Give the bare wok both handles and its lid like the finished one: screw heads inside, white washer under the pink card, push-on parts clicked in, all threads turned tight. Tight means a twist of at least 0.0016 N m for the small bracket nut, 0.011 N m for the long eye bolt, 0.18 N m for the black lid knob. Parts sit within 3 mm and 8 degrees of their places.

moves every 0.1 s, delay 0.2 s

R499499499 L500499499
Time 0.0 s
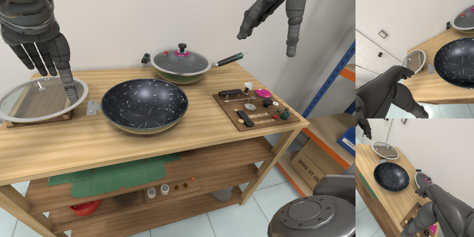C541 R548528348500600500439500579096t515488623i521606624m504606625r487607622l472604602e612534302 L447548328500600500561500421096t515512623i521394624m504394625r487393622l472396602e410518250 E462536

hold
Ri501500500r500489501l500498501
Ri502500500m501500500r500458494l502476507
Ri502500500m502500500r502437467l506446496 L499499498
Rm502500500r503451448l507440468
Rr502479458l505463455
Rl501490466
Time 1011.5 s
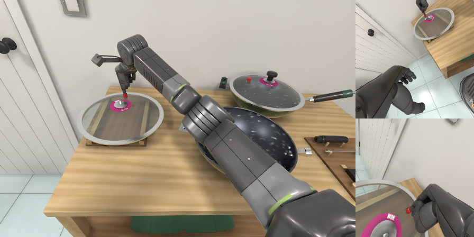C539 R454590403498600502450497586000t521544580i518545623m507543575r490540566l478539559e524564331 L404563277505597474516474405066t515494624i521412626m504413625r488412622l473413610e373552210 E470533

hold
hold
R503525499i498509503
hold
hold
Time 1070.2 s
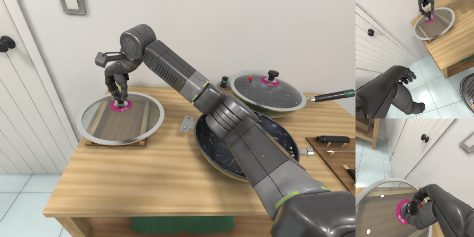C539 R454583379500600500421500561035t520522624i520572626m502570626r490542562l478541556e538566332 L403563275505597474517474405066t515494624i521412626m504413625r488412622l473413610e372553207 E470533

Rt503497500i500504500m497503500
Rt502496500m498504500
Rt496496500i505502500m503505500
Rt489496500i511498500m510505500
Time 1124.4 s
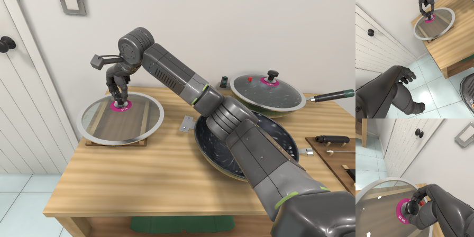C539 R454584379499600501430499571034t514523624i524572625m506572625r490543556l478541551e538567332 L403564275505597474517474405066t515494624i521412626m504413625r488412622l473413610e372553207 E470533

R501504500499512499500
R501504500500512500500
R501504500500512500500
R501504500500509500500
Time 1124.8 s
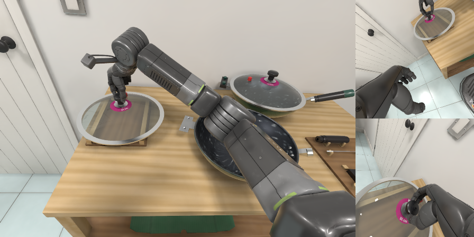C539 R454584379500600500444500583034t514523624i524572625m506571625r490543556l478541551e536567332 L403564275505597474517474405066t515494624i521412626m504413625r488412622l473413610e372553207 E470533

hold
hold
hold
R501503500500503499500
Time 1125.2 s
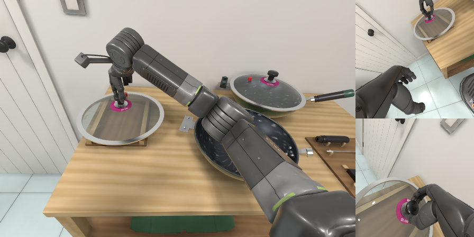C539 R454584379499600501452499588034t514523624i524572625m506571625r490543556l478541551e535567332 L403564275505597474517474405066t515494624i521412626m504413625r488412622l473413610e372553207 E470533

R501503500500508499500
R501504500500511500500
R501504500500512500500
R501504500499512500500
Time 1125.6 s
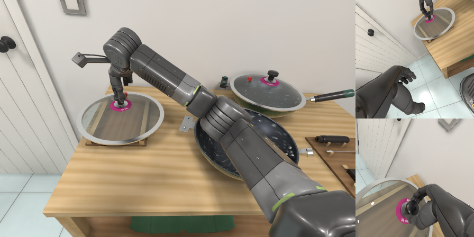C539 R454584379500600501458499591034t514523624i524572625m506571625r490543556l478541551e534566332 L403564275505597474517474405066t515494624i521412626m504413625r488412622l473413610e372553207 E470533

R501504500499511500500t506535487
R501504500500511500500
R501504500500512499500
R501504500500512499500
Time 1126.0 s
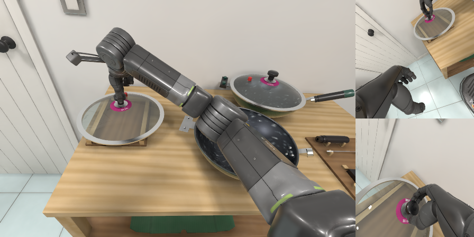C539 R454584379499600500473500596034t514523624i524572625m506571625r490543556l478541551e531566331 L403564275505597474517474405066t515494624i521412626m504413625r488412622l473413610e372553207 E470533

R501504500500512500500
R501504500500508500500
hold
hold
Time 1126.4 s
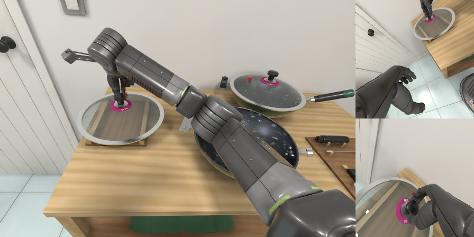C539 R454584379499600501489499599034t515523624i524572625m506571625r490543556l478541551e528565331 L403564275505597474517474405066t515494624i521412626m504413625r488412622l473413610e372553207 E470533

R501504500500502500500
R501503500500506500500
R501503500500510499500
R501504500499512499500
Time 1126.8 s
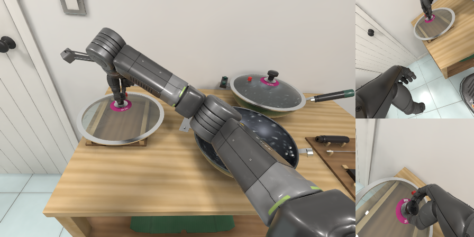C539 R454584379499600501492499600034t515523624i524572625m506571625r490543556l478541551e527565330 L403564275505597474517474405066t515494624i521412626m504413625r488412622l473413610e372553207 E470533

R501504500499512500500
R501503500500512500500
R501504500500512500500
R501504500500512500500
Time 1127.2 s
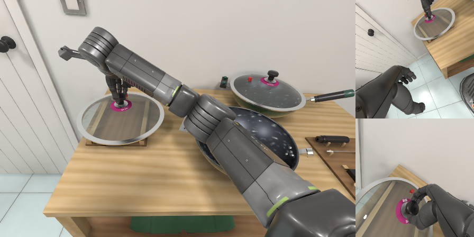C539 R454584379499600500510500599034t515523624i524572625m506571625r490543556l478541551e522564329 L403564275505597474517474405066t515494624i521412626m504413625r488412622l473413610e372553207 E470533

R501503500500512500500
R501503500500512500500
R501504500500511500500
hold
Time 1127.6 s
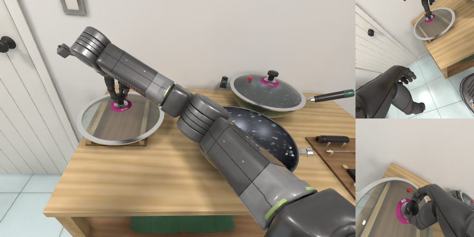C539 R454584379499600501525500597034t515523624i524572625m506571625r490543556l478541551e519563328 L403564275505597474517474405066t515494624i521412626m504413625r488412622l473413610e372553207 E470533

hold
R501503500499501499500
hold
hold
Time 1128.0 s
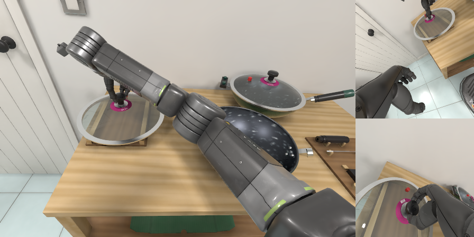C539 R454584379499600501532499595034t515523624i524572625m506571625r490543556l478541551e516562327 L403564275505597474517474405066t515494624i521412626m504413625r488412622l473413610e372553207 E470533

hold
R501499500500500500500
hold
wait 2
R501499499
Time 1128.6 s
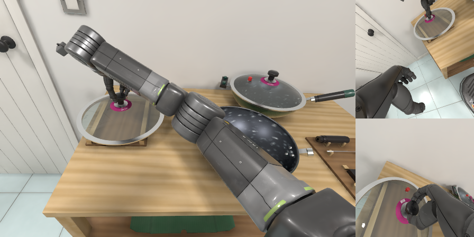C539 R454584379500600500532500595034t515523624i524572625m506571625r490543556l478541551e516562326 L403564275505597474517474405066t515494624i521412626m504413625r488412622l473413610e372553207 E470533

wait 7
Rt506534488
Rt503517496i499491498m500492498
Rt499500500i500501500m500500501
Rt500499500m500501500
Rt500499500i500501500m500501500
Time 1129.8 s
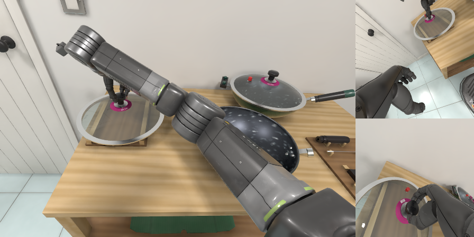C539 R454584379500600500532500595035t515522624i524572625m506572625r490543556l478541551e516562326 L403563275505597474517474405066t515494624i521412626m504413625r488412622l473413610e372552207 E470533

Rt500499500i500501500m500502499
Rt500497500i500503500m500503500
Rt500493500i500507500m500507500r500499502l500499501
Rt500495500i500505500m500505500r500498506l501498505
Ri500501500m500501500r500499504l500499504
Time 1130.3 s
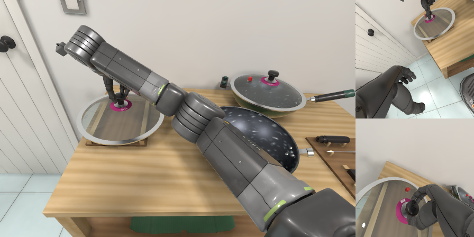C539 R454584379500600500532500595043t515519624i524576625m506576625r490543556l478541551e516562326 L403564275505597474517474405066t515494624i521412626m504413625r488412622l473413610e372553207 E470533

Rl501499506
Rt501500500r500500502
Rl501499504
Rr500500502l500500502
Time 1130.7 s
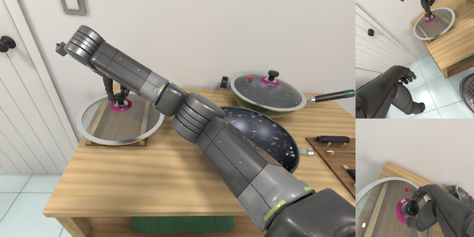C539 R454584379500600500532500595050t514515624i524579625m506579625r490541561l478540556e516562326 L403564275505597474517474405066t515494624i521412626m504413625r488412622l473413610e373552207 E470533

Rr500500502
Rr500500502
Rt500501500r500500502
hold
Rr500499501
hold
R502500500500497500500
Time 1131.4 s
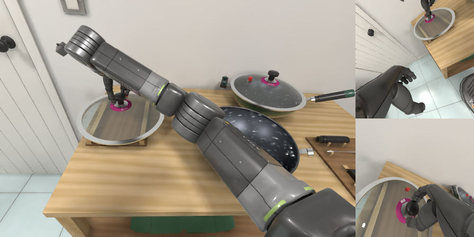C539 R454584379500600500532500595049t515515624i524579625m506578625r490541565l478539559e516562326 L403563275505597474517474405066t515494624i521412626m504413625r488412622l473413610e373552207 E470533

R502503500500491500500
R502503500500484500500
R502501500500477501500
R502499500500474501500
R502499500500473500500
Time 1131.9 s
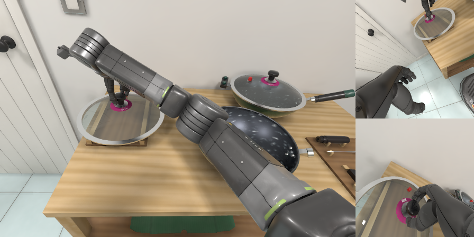C539 R454585379500600500520500598048t515515624i524579625m506578625r490540566l478539559e519564327 L403564275505597474517474405066t515494624i521412626m504413625r488412622l473413610e373553207 E470533

R501498500500473500500
R501499500500472500500
R502499500500473501500
R502498500500473501500e518501504
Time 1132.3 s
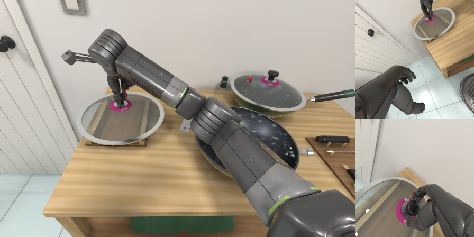C539 R454585379500600500481500598048t515515624i524579625m506578625r490540566l478539559e528567330 L403563275505597474517474405066t515494624i521412626m504413625r488412622l473413610e372552207 E470533

R502499499500473500500
R501499499500472500500
R501499500500473501500
R502499500500473501500
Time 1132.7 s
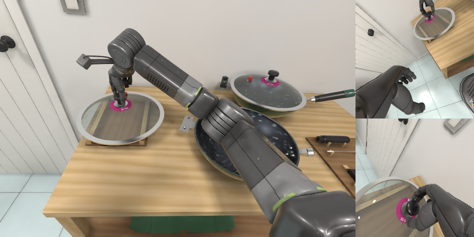C539 R455585379500600500440500580048t515515624i524579625m506578625r490540566l478539559e537568332 L403563275505597474517474405066t515494624i521412626m504413625r488412622l473413610e372552207 E470533

R502499500500472500500
R501498500500472500500
R501498499500473500500
R501499499501473500500
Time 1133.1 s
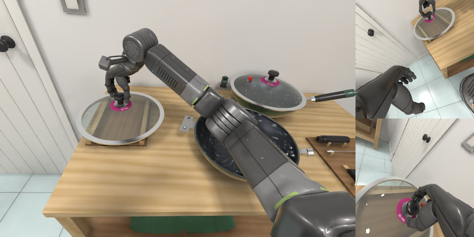C539 R455585379500600500417500555048t515515624i524579625m506578625r490540566l478539559e538568332 L403563275505597474517474405066t515494624i521412626m504413625r488412622l473413610e372552207 E470533

R501499499501476500500
R501498500500481500500
R501498499500488500500
R502499499
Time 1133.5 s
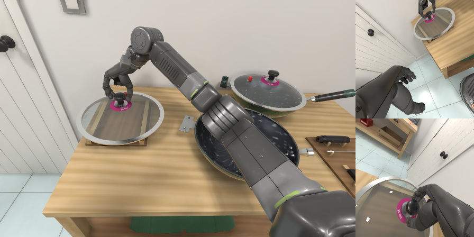C539 R455585379500600500402500520048t515515624i524579625m506578625r490540566l478539559e535566332 L403563275505597474517474405066t515494624i521412626m504413625r488412622l473413610e372552207 E470533

hold
hold
hold
Rt500503500i500496500m500496500
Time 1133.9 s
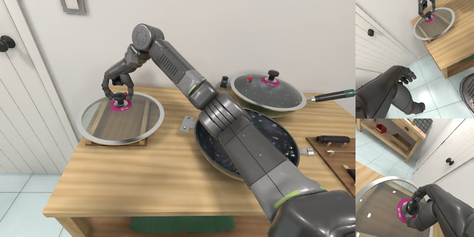C539 R455585379500600500400500510048t515515624i524579625m506578625r490540566l478539559e533564331 L403563275505597474517474405066t515494624i521412626m504413625r488412622l473413610e373552207 E470533

Rt500505500i500495500m500495500
Rt500505500i500495500m500495500
Rt500504500i500495500m500495500
Rt500504500i500499500m500499500
Rt500504500
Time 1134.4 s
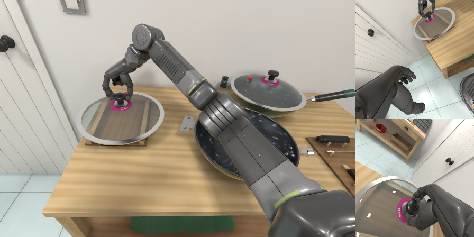C539 R455585379500600500400500510040t515519625i524575626m506574626r490540566l478539559e533564331 L403563275505597474517474405066t515494624i521412626m504413625r488412622l473413610e372552207 E470533

Rt500507499i499495499m500495499
Rt501520495i499487497m500488496r500500498l501500498
Rt503531489i498481495m499482493r500500497
Rt503533488i498481495m499482493r500500497l501501497
Rt503534488i497480495m499481494r500500497
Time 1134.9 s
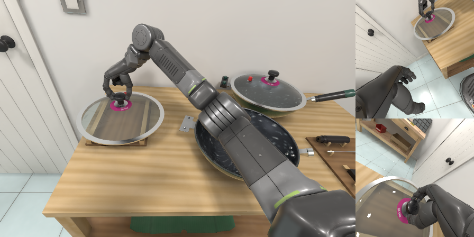C539 R455585379500600500401500510035t516523624i524573625m506572625r490540565l479539558e533564331 L403563275505597474517474405066t515494624i521412626m504413625r488412622l473413610e372552207 E470533

Rt503533488r500500497l501500498
Rr500500497l500500498
Rl500500498
Rr500501497l500500498
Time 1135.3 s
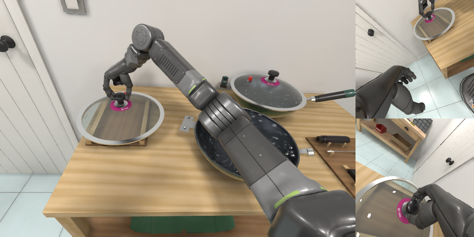C539 R455585379500600500400500510034t515524624i524572625m505571626r490540561l479540555e533564331 L403563275505597474517474405066t515494624i521412626m504413625r488412622l473413610e373552207 E470533

hold
Rr500501498l500501498
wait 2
Rr500501499l500501499
R501500500
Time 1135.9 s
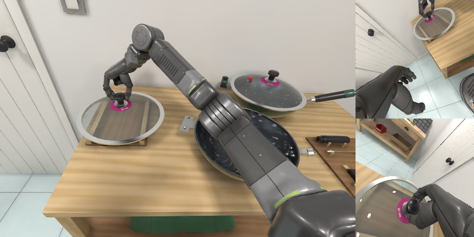C539 R455585379500600500400500510034t515524624i524572625m505571626r490542557l478541551e533564331 L403563275505597474517474405066t515494624i521412626m504413625r488412622l473413610e373552207 E470533

R501502500500501500500
R502503500500505500500t503534487r500501499
R502504500500509500500
R502504500500511500500
R502504500500512500500
R502504500499512500500
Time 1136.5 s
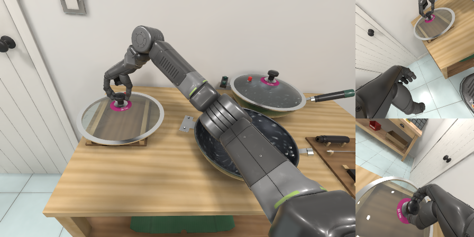C539 R454585379499600501402499518033t515523624i524572625m505571626r490543556l478542551e534566332 L403563275505597474517474405066t515494624i521412626m504413625r488412622l473413610e372553207 E470533

R502504500499512499500
R502504500500512499500
R502504500500512500500
R502504500500512500500
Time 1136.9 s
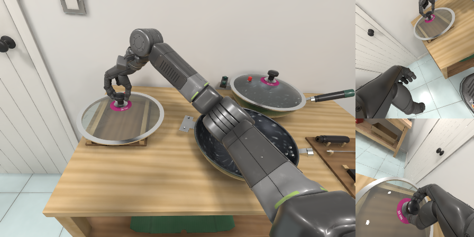C539 R454585379500600500406500534033t515523624i524572625m505571625r490543556l478542551e536567332 L403563275505597474517474405066t515494624i521412626m504413625r488412622l473413610e372553207 E470533

R502504500500511499500
R502504500500507499500
hold
R502504501499501500500
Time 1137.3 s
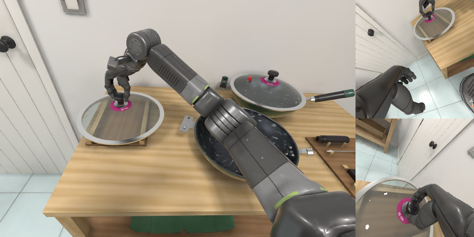C539 R454585379500600501412499548033t515523624i524572625m505571626r490543556l478542551e537569332 L403563275505597474517474405066t515494624i521412626m504413625r488412622l473413610e372553207 E470533

hold
hold
R502504500500501499500
R502504500500505499500
R502504501500509500500
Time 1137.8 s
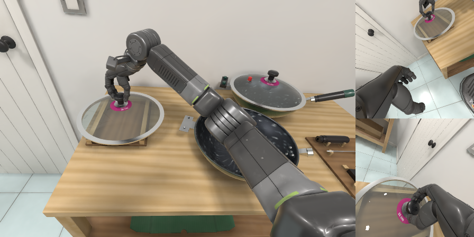C539 R454585379499600500413499549033t515523624i524572625m505571625r490543556l478542551e537569332 L403563275505597474517474405066t515494624i521412626m504413625r488412622l473413610e372553207 E470533

R502504501500511500500
R502504500500511499500
R502504500499511499500
R502504501499511500500
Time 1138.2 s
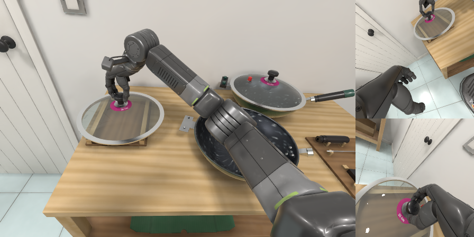C539 R454585379499600501418499558033t515523624i524572625m505571625r490543556l478542551e538569332 L403563275505597474517474405066t515494624i521412626m504413625r488412622l473413610e372553207 E470533

R502504501500512500500
R502504500500512499500
R502504500500512499500
R502504501500510500500
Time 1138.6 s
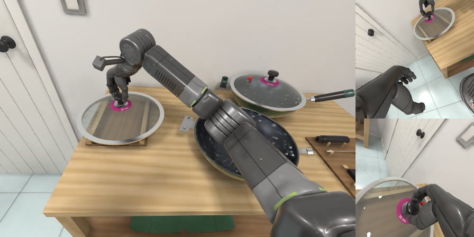C539 R454585379499600500428499570033t515523624i524571625m505571625r490543556l478542551e537569332 L403563275505597474517474405066t515494624i521412626m504413625r488412622l473413610e372553207 E470533

R502504501500506500500
hold
hold
R503504501499502499500
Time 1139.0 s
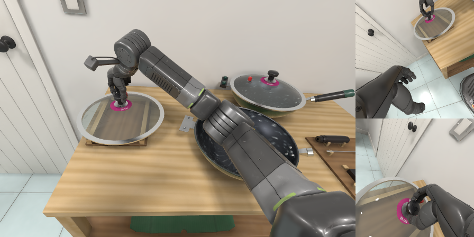C539 R454585379499600501438499578033t514523624i524571625m505571625r490543556l478542551e536570332 L403563275505597474517474405066t515494624i521412626m504413625r488412622l473413610e372553207 E470533

R503504501499506499500
R503503501500511500500
R503503501500513500500
R503504501500513500500
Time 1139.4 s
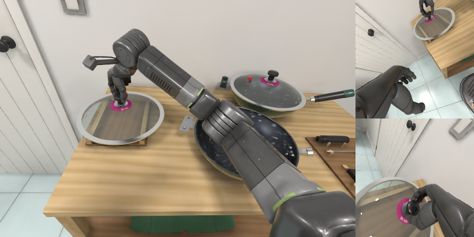C539 R454585379500600500440500580033t514523624i524571625m505571625r490543556l478542551e535569332 L403563275505597474517474405066t515494624i521412626m504413625r488412622l473413610e372553207 E470533

R502504501500513499500
R503504501500513499500
R503504501499513499500
R503504501499512500500
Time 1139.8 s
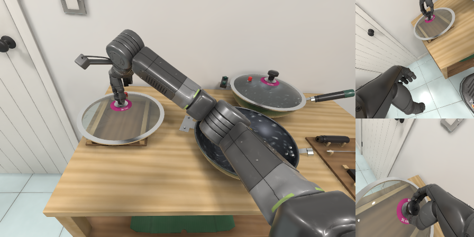C539 R454585379499600501455499589033t513522624i524571625m505571625r490543556l478542551e534569331 L403563275505597474517474405066t515494624i521412626m504413625r488412622l473413610e373553207 E470533

hold
R503504501500503499500t508535487i498483495m500483493
hold
hold
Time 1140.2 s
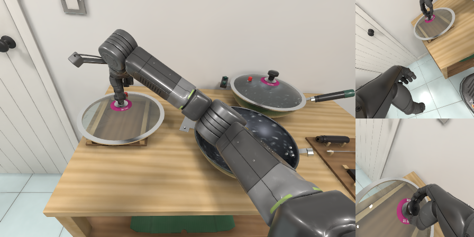C539 R454585379499600500468499595033t512522624i524570625m505571625r490543556l478542551e531569331 L403563275505597474517474405066t515494624i521412626m504413625r488412622l473413610e373553207 E470533

R503504500500502500500
R503504500500505500500
R503504501499509500500
R503504501499510499500
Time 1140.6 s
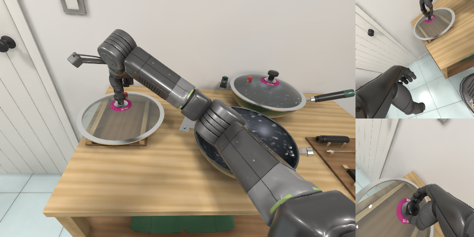C539 R454585379499600501469499595033t513522624i525570625m506570625r490543556l478542551e531569331 L403563275505597474517474405066t515494624i521412626m504413625r488412622l473413610e373552207 E470533

R503504500500511499500
R503504500500511500500t509536487i497483495
R503504500500511500500
R503504500500510499500
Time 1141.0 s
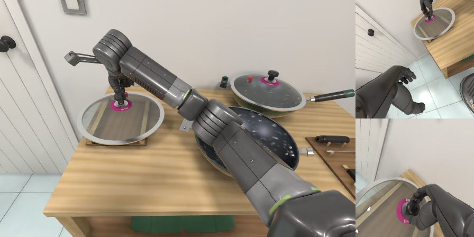C539 R454585379499600500481500598033t513522624i525570625m506570625r490543556l478542551e528568330 L403563275505597474517474405066t515494624i521412626m504413625r488412622l473413610e373553207 E470533

R503504500499509499500
R503504501499506500500
hold
R503504500500502499500
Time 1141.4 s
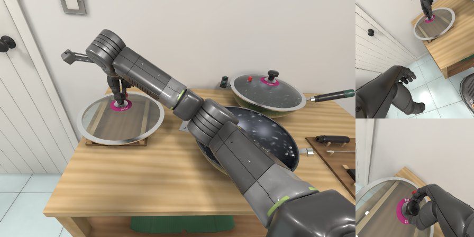C539 R454585379499600500493500600033t513522624i525570625m506570625r490543556l478542551e526567329 L403563275505597474517474405066t515494624i521412626m504413625r488412622l473413610e373552207 E470533

hold
hold
R503503500500502500500t510536487
R503504500500506500500
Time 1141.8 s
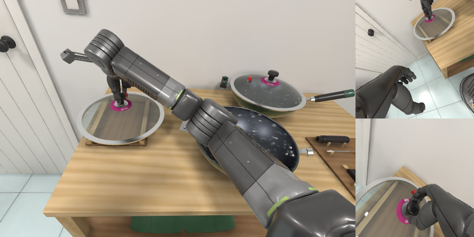C539 R454585379500600500495500600033t513522624i524570625m506570625r490543556l478542551e525567329 L403563275505597474517474405066t515494624i521412626m504413625r488412622l473413610e373552207 E470533

R503504500499509500500
R502503500499511499500
R502504500500510499500
R503504500500507500500
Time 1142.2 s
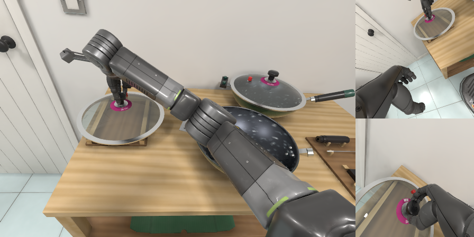C539 R454585379499600500501500600033t514522624i525570625m506570625r490543556l478542551e524567329 L403563275505597474517474405066t515494624i521412626m504413625r488412622l473413610e373552207 E470533

hold
hold
R502503500500502499500
R502504500500504499500t511536487i496482495m500484494
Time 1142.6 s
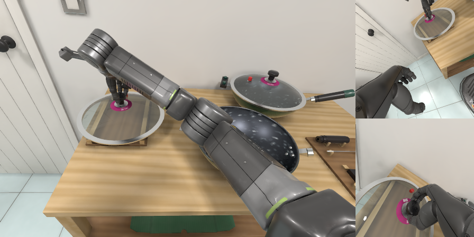C539 R454585379499600500510500600033t514522624i525570625m506570625r490543556l478542551e522566328 L403563275505597474517474405066t515494624i521412626m504413625r488412622l473413610e373552207 E470533

R503504500500506500500
R503504500499508500500
R503504500499508500500
hold
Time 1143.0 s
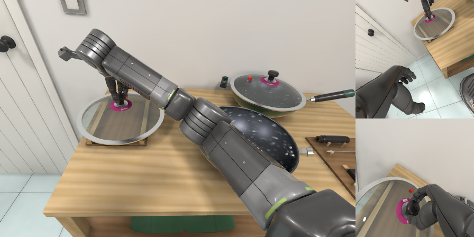C539 R454585379499600501513499599034t514522624i524570625m507570625r490543556l478542551e521566328 L403563275505597474517474405066t515494624i521412626m504413625r488412622l473413610e373552207 E470533

R502503500
hold
hold
R501499500500500500500
hold
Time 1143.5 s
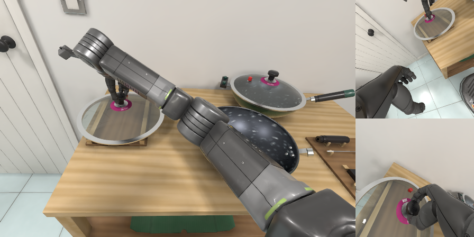C539 R454585379499600500519500598034t514522624i523570625m507570625r490543556l478542551e519566327 L403563275505597474517474405066t515494624i521412626m504413625r488412622l473413610e373552207 E470533

Rt512536486
hold
R501499499500500500500
hold
hold
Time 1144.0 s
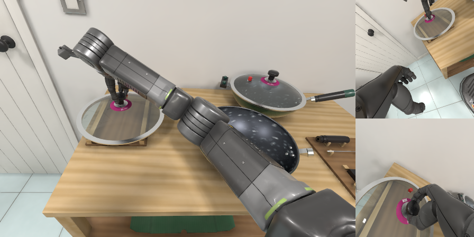C539 R454585379499600500518500598034t514522624i523570625m507570625r490543556l478542551e520565327 L403563275505597474517474405066t515494624i521412626m504413625r488412622l473413610e373552207 E470533

hold
Rt510533488i498483495m499485495
Rt505516497i499492498m499493498
Rt500499500i499500500m501500500
R501499500t500499500i499501500m501501500
Rt501499500i500502500m500501500
Rt501499500i500502500m500502500
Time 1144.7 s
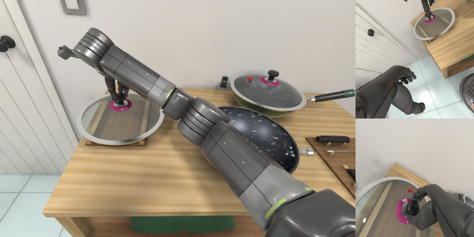C539 R454585379499600500517500599036t514521624i524571625m506571625r490543556l478542551e520566327 L403563275505597474517474405066t515494624i521412626m504413625r488412622l473413610e372552207 E470533

Rt501497500i500504500m500504500
Rt501493500i500506500m500507500r500500503l501498502
Rt501496500i500504500m500505500r500499504l501497503
Rm500502500r500498507l500498505
